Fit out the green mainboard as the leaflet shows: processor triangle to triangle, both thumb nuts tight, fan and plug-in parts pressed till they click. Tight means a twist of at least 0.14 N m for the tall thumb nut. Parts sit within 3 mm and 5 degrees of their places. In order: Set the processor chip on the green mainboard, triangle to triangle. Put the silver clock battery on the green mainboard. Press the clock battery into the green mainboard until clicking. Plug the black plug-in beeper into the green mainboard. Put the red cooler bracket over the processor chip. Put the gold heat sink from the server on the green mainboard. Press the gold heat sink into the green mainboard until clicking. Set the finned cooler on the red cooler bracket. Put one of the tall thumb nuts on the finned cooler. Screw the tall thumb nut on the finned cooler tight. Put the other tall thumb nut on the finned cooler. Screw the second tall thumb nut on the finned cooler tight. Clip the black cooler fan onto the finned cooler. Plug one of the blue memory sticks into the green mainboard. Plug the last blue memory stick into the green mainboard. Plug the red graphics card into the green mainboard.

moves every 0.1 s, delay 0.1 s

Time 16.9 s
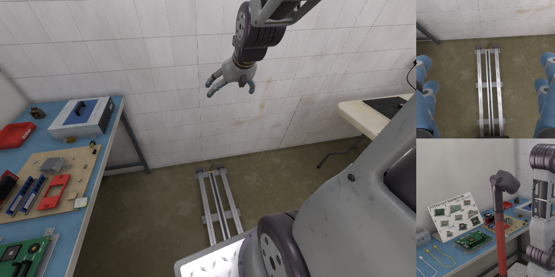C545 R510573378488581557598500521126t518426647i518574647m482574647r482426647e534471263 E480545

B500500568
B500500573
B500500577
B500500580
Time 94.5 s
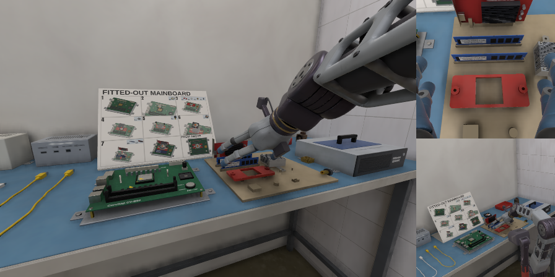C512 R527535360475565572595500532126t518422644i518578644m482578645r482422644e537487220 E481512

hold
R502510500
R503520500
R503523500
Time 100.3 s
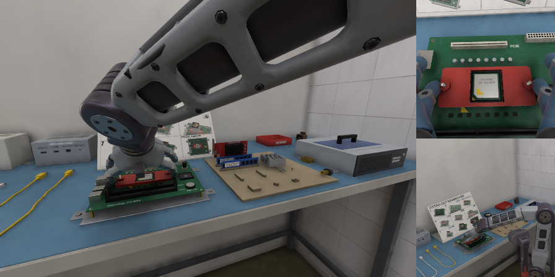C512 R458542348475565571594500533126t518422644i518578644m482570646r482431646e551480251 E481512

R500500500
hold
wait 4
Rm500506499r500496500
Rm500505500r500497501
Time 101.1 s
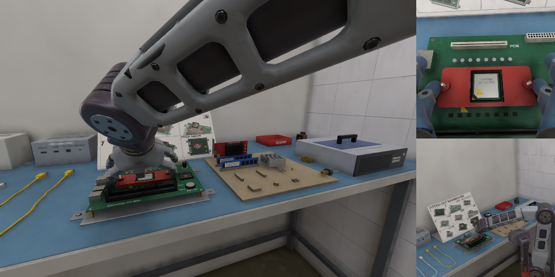C512 R458542348475566571594500533126t518422644i518578644m482571646r482431646e551480251 E481512

Rm500505500r500498501
Rm500505499r500496500
Rm500502499r500493498
Rr500489496
Rm500501498r500485493
R499500500m500502498r500482491
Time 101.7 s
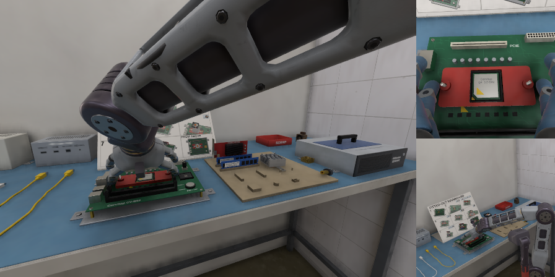C512 R458542348475566571594500533126t518422644i518578644m482576645r482427647e551480251 E481512

Rm500504497r500484491
Rm500506497r500486492
Rm500507497r500487493
Rm500506499r500486492
hold
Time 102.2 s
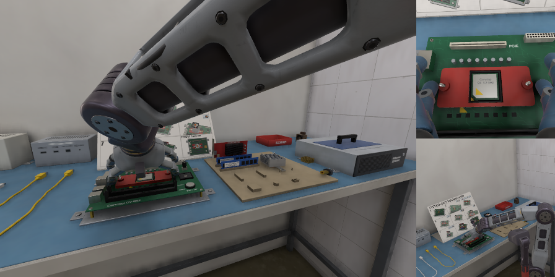C512 R458542348475566571594500533126t518422644i518578644m482575644r482426646e551480251 E481512

R498498499m500501500r500498499
R498495499m500500499r500499500
R498489499t500499500i500501500r500498500
R499484499t500499499i500501499m500501499r500496499
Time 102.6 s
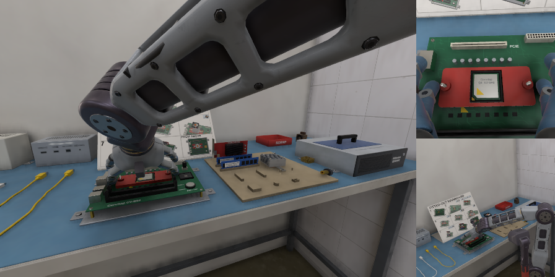C512 R458541348475566571594500533126t518422644i518578644m482576645r482429647e551480251 E481512

R499481499t500498499i500502499r500495499
R500479499m500502499r500494498
R500483500t500496497i500504497m500504499r500492496
R500490500t500499499i500503498m500505499r500494497
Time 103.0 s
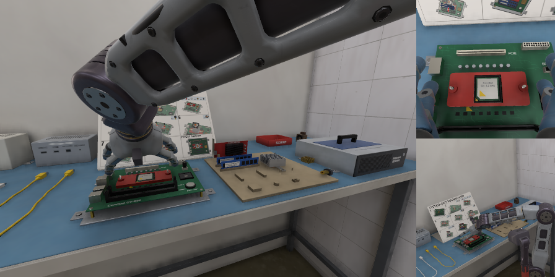C512 R458533347475566571594500533126t518420643i518580643m482577644r482424646e552481251 E481512

Ri500501499m500504499r500496498
Ri500499501m500501500
Rt500501501m500499500
R502498501t500504503i500500501m500496502r500503502
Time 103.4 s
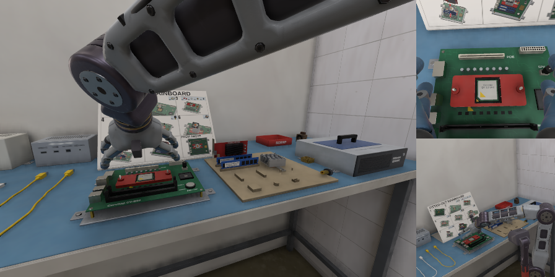C512 R458532347475566571594500533126t518419642i518581643m482581643r482420643e552481251 E481512

R508485503500499497500t500507504i500497502m500493503r500507503
R518472506500497492500t500510503i500493504m500490503r500510503
R535475512498494483500t500510502i500490504m500488503r500512502
R550488517496491476500i500488502m500490501r500510500
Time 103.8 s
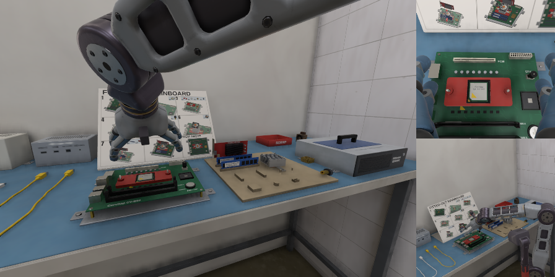C512 R465524350479569570592490537126t518430646i518576646m482571646r482430647e554481248 E481512

R558499521494489473500i500488501m500490500r500510500
R559502521492487473500t500502500i500489500m500490500r500510500
R559504521491486474500t500504500i500490500m500490500r500510500
R560505521490486475500t500507500i500490500m500490500r500511500
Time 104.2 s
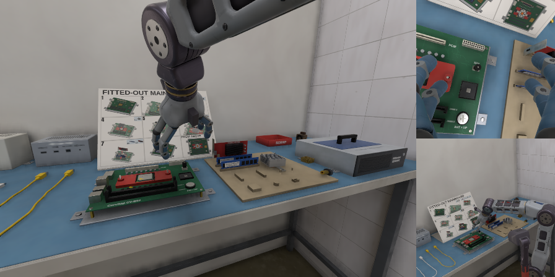C512 R488524358494580560575464555110t518434647i518561647m482558647r482442647e550481245 E481512

R560505522489485477500t500509500i500489500m500489500r500511500
R560505522487484479500t500510500i500489500m500488500r500512500
R560505522486483482500t500509500i500489500m500488500r500512500
R560505522485483483500t500509500i500489500m500488500r500512500
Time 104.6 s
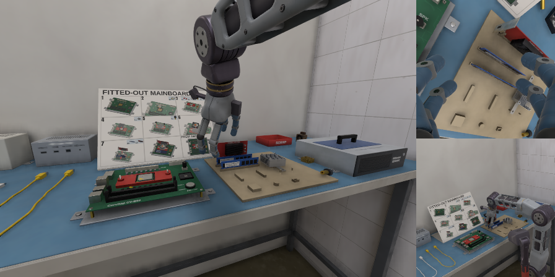C512 R513526367506588546549457576086t518446647i518548647m482545647r482456647e543480249 E481512

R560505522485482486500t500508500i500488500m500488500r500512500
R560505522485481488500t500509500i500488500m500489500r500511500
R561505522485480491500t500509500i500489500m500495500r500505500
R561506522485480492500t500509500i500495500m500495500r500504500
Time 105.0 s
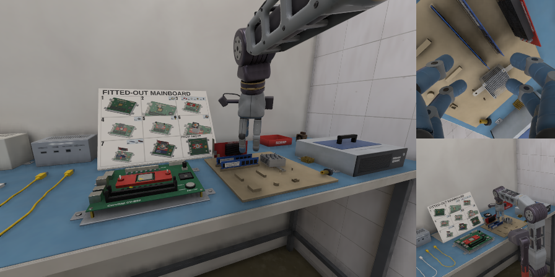C512 R537529375510595530520469593061t518457647i518534647m482533647r482468647e539479262 E481512

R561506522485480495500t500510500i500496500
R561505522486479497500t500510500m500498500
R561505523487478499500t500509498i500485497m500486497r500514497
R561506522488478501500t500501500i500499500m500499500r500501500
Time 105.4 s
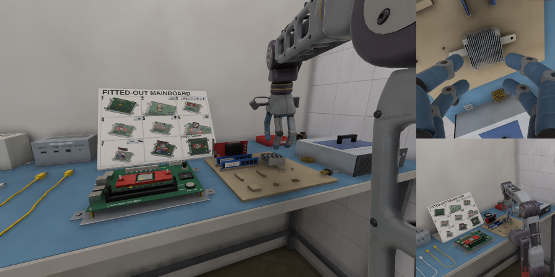C512 R561531384508599514491487599044t518469647i518529646m482528646r482472646e543482282 E481512

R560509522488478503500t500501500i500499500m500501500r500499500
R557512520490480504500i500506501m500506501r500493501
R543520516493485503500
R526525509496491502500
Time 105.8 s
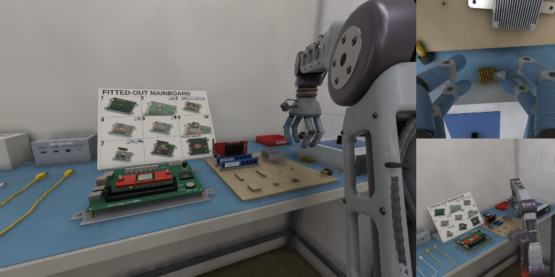C512 R583536391500600501465499594043t518470647i518529647m482529646r482471646e554489301 E481512

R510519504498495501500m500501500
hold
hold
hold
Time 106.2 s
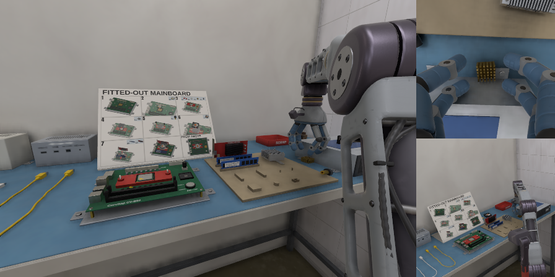C512 R586541392499600500461500592044t518470647i518530647m482530646r482470646e555490304 E481512

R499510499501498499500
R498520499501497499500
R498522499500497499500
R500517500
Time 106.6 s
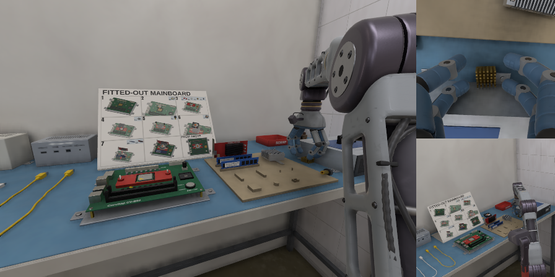C512 R585547392500600500458500591044t518470647i518530647m482530646r482470646e554490302 E481512

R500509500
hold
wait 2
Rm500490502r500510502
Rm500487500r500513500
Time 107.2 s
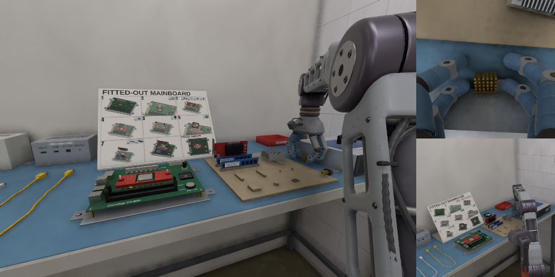C512 R585549392501600500458500591044t518470647i518530647m482530646r482470646e554489302 E481512

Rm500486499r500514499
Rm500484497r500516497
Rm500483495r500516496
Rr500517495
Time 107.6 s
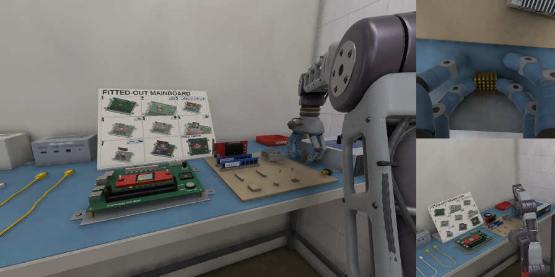C512 R585549392501600500458500591044t518470647i518530647m482520648r482479648e554489302 E481512

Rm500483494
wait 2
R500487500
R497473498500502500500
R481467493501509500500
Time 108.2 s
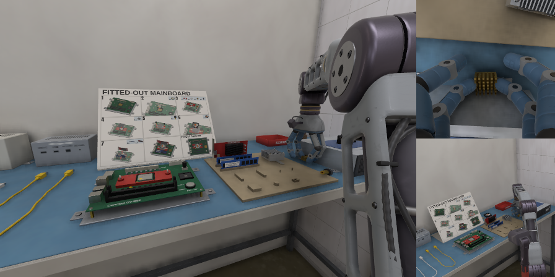C512 R585544392501600500459500591044t518470647i518530647m482520648r482479648e554489302 E481512

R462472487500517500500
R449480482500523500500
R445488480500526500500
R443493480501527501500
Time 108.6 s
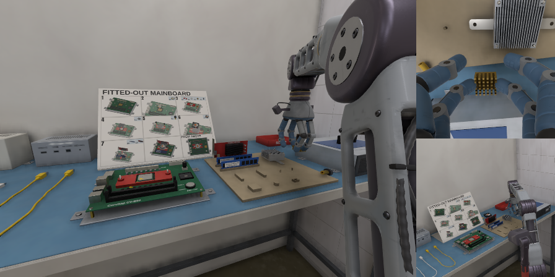C512 R567535385501600500486500599044t518470647i518530647m482520648r482479648e547485293 E481512

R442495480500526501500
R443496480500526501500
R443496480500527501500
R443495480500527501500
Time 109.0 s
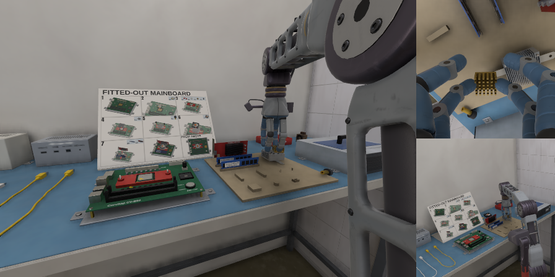C512 R544533377501600500523499597044t518470647i518530647m482520648r482479648e540482282 E481512

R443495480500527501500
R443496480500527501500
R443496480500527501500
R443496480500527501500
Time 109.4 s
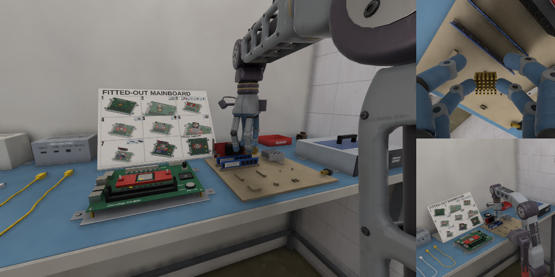C512 R521532369501600500556499583044t518470647i518530647m482520648r482479648e537481276 E481512

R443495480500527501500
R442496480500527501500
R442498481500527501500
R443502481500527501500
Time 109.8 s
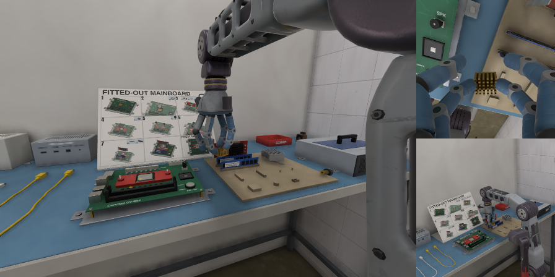C512 R498530361501600500583499556044t518470647i518530647m482520648r482479648e534480273 E481512

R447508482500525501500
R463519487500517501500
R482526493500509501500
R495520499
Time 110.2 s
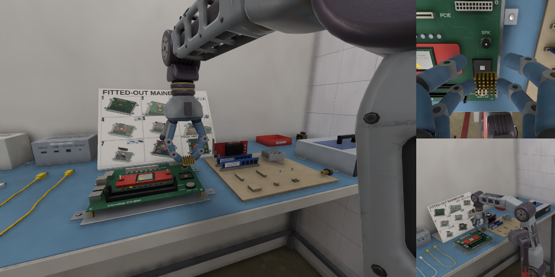C512 R483537355501600500594499534044t518470647i518530647m482520648r482479648e531481273 E481512

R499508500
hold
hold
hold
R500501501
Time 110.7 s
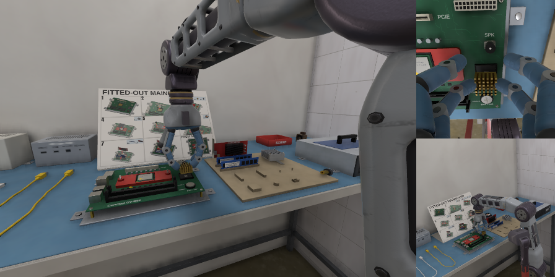C512 R482539355500600500594500533044t518470647i518530647m482520648r482479648e531481273 E481512

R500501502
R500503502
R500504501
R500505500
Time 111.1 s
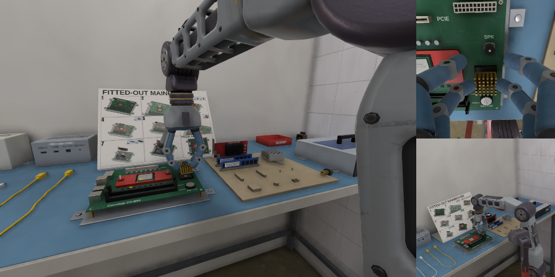C512 R482540355500600500594500533044t518470647i518530647m482520648r482479648e531481274 E481512

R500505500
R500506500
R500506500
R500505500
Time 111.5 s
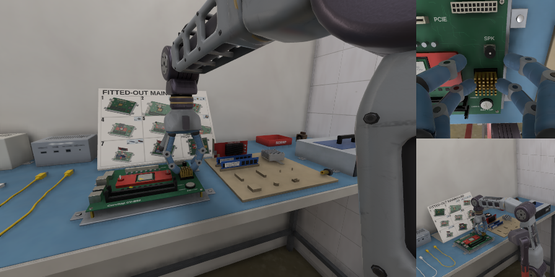C512 R482542355500600500594500533044t518470647i518530647m482520648r482479648e531481274 E481512

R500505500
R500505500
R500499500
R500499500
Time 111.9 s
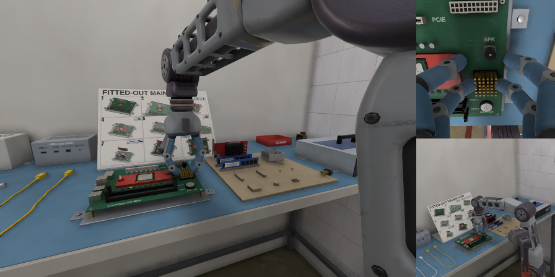C512 R482542354500600500594500534044t518470647i518530647m482520648r482479648e532480273 E481512

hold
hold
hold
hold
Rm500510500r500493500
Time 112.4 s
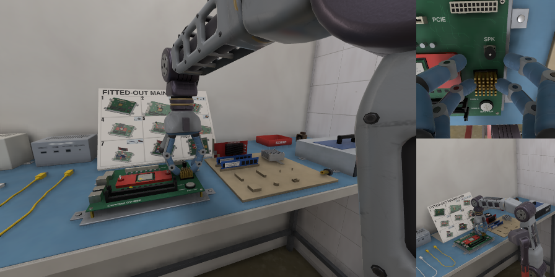C512 R482542355500600500594500533044t518470647i518530647m482520648r482479648e531481274 E481512

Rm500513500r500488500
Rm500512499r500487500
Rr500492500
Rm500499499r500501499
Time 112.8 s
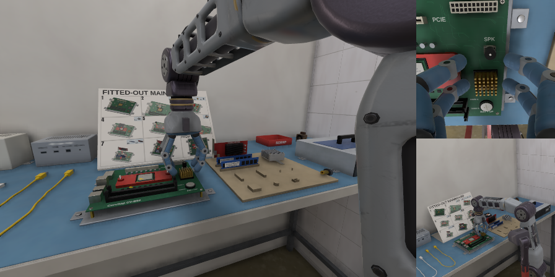C512 R482542355500600500594500533044t518470647i518530647m482532647r482468648e531481274 E481512

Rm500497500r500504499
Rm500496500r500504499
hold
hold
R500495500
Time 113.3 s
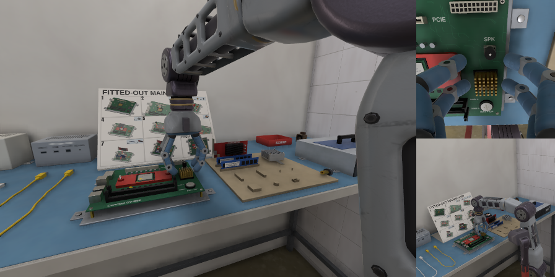C512 R482542355500600500594500533044t518470647i518530647m482528647r482472647e531481273 E481512

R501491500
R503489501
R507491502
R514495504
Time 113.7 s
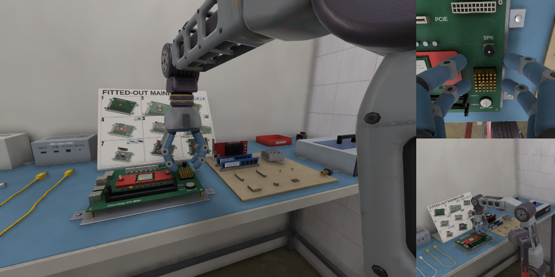C512 R483539356500600500594500533044t518470647i518530647m482528647r482472647e531481273 E481512

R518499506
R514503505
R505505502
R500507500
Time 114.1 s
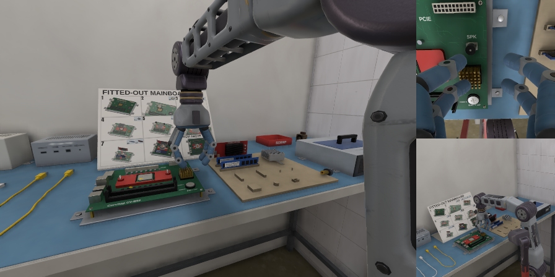C512 R488539358500600500594500533044t518470647i518530647m482528647r482472647e532480273 E481512

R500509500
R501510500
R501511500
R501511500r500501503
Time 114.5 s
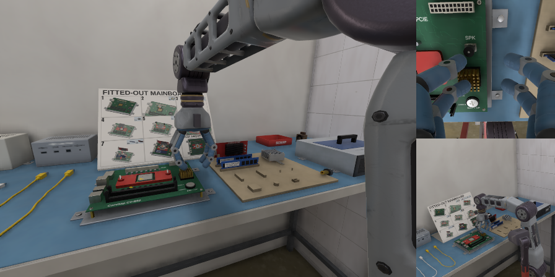C512 R488540356499600500594501534044t518470647i518530647m482528647r482472645e533480272 E481512

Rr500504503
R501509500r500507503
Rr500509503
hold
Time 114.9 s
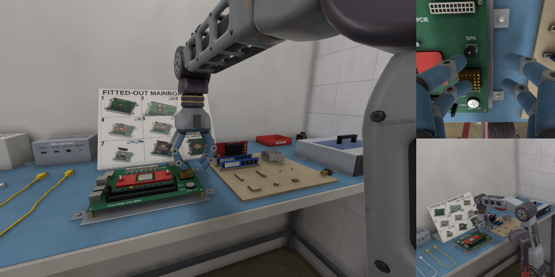C512 R488540356498600499594502533044t518470647i518530647m482528647r482474645e533480272 E481512

R505501501503501498500t500497500i500503500m500505500r500492501
R509485502506505500500t500494500i500507500m500508500r500487501
R517475504513511504500t500491500i500510500m500511500r500482500
R525473506520518509500t500489500i500511500m500512500r500486500
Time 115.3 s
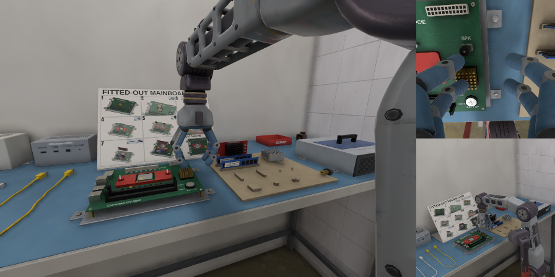C512 R491535359496600507597502526055t518464647i518535647m482535647r482463647e535480269 E481512

R532482507525522513500i500509500m500509500r500492500
R533489508527524515500t500495500r500498500
R534492508527524516500
R534494509527524517500
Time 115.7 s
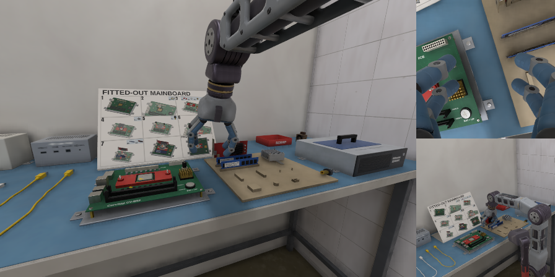C512 R504529363485589543598518498071t518456647i518544647m482543647r482455647e544480246 E481512

R537494510524525517500
R542495512519528518500
R546495515509530517500
R548497517496531515500
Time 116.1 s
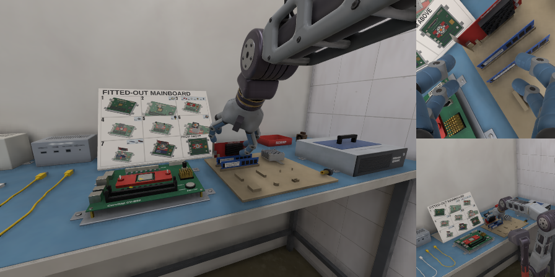C512 R520527369487571569585544470072t518456647i518544647m482543647r482456647e544483232 E481512

R546498519483530512500
R541500518475527509500
R536501516471525507500
R534502515469524507500
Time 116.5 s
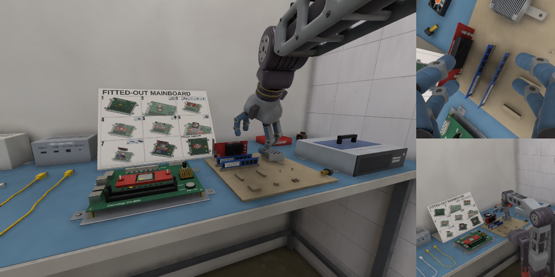C512 R537527375499588548560539430072t518456647i518544647m482543647r482456647e539480250 E481512

R534503516469525506500
R534506516469525506500
R529513514473521504500
R520523510481515503500
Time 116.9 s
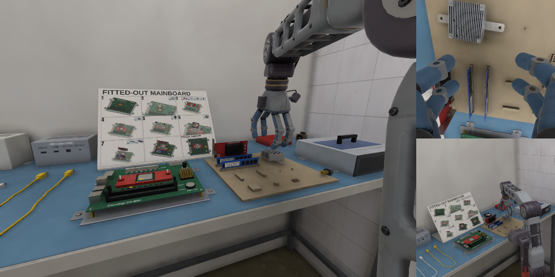C512 R550530380500600510530509405072t518456647i518544647m482543647r482456647e541481280 E481512

R510523505489508501500
R504513501
R501503500498501500500
R500500500
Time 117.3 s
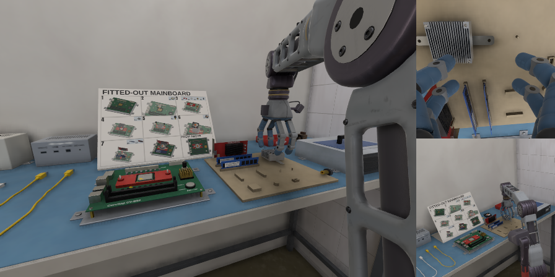C512 R553535381500600500523500403072t518456647i518544647m482543647r482456647e542483287 E481512

hold
R500498501501499500500
R500484502502496500500
R501470503505491501500
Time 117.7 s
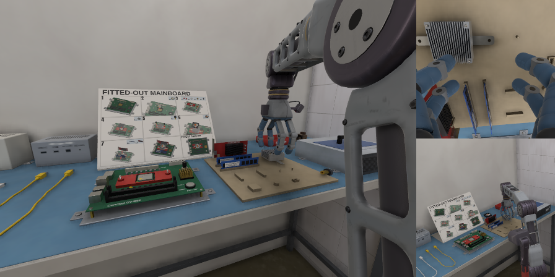C512 R553533381500600501525501403072t518456647i518544647m482543647r482456647e542483287 E481512

R502471505510481501500
R504483508515472500500
R504494510518467498500
R504498510519467497500
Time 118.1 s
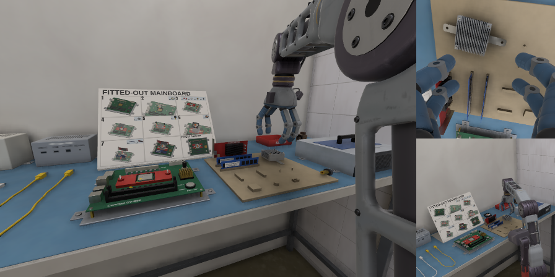C512 R554525385496598518556517419072t518456647i518544647m482543647r482456647e543482281 E481512

R503500510520467495500
R504500510520468493500
R503501510521469491500
R504501510521470489500
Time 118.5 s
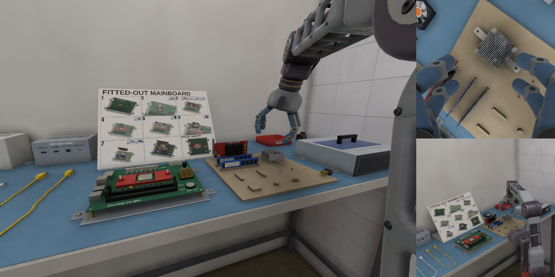C512 R555525390491591541586528457072t518456647i518544647m482543647r482456647e542480271 E481512

R503501510521470487500
R503502510521471485500
R503504510522473484500
R503508510522475483500
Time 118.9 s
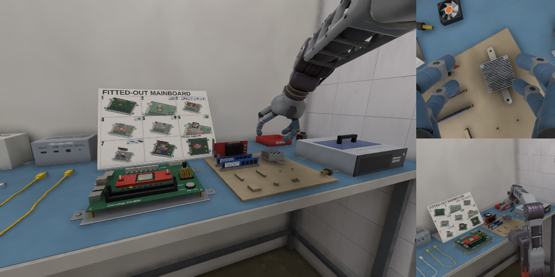C512 R556525394486577562599516502072t518456647i518544647m482543647r482456647e540479263 E481512

R503517508517481486500
R501523505511488491500
R501518502505495496500
hold
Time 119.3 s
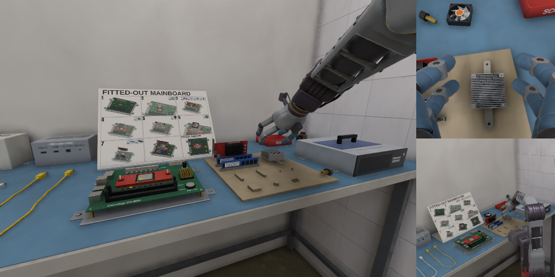C512 R557532397484567572598500522072t518456647i518544647m482543647r482456647e540479261 E481512

R500501500
hold
hold
R500511499
R501521499499500499500
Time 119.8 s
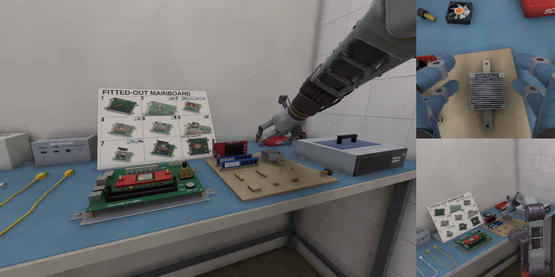C512 R557534397484567572598500522072t518456647i518544647m482543647r482456647e540479261 E481512

R501525499
R500519500
R500510500
hold
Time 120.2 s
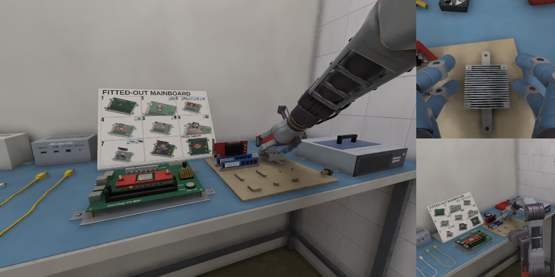C512 R557542397484568572598499522072t518456647i518544647m482543647r482456647e540479262 E481512

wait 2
R500500500m500484500r500517500
Rm500485501r500516501
Rm500485500r500515500
Rm500485499r500515499
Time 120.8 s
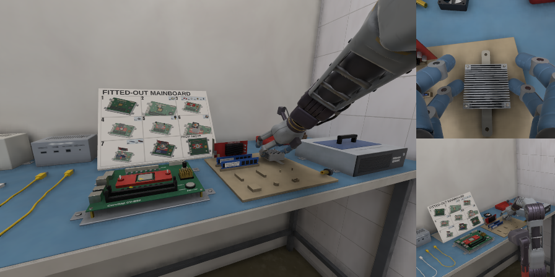C512 R557542397485568572598499522072t518456647i518544647m482535648r482465648e540479262 E481512

Rm500484498r500517498
hold
Rr500516498
Rm500484498
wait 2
R500487500
R498472499500499500500
R490458495499495500500
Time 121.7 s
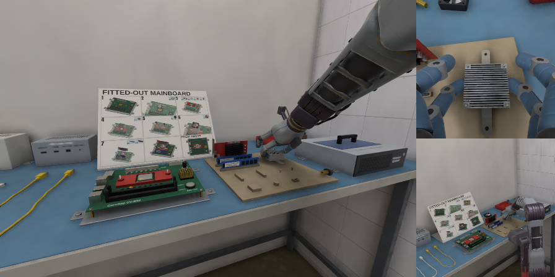C512 R557539397484568571598500522072t518456647i518544647m482535649r482466649e540479261 E481512

R479456490496490501500
R466463483493483501500
R456476478491477501500
R449487475490473502500
